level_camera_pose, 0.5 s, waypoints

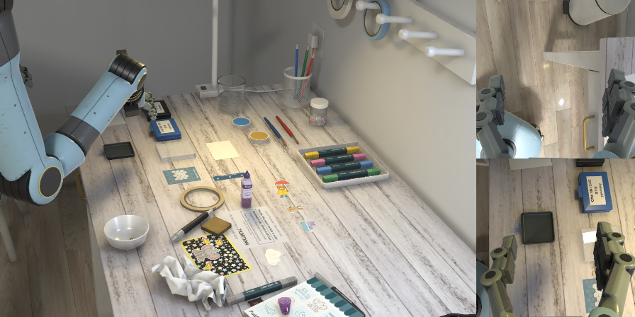R -237 737 1478, -9 75 66, 96 -10 25, 85. L -591 773 1678, 21 89 40, 93 -30 19, 104. Camera 1613, 1 50 87, 100 -3 0
R441684619491575566596490525085 L352693669521589540593470519104

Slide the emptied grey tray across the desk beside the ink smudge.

R445682614490575566596490525085
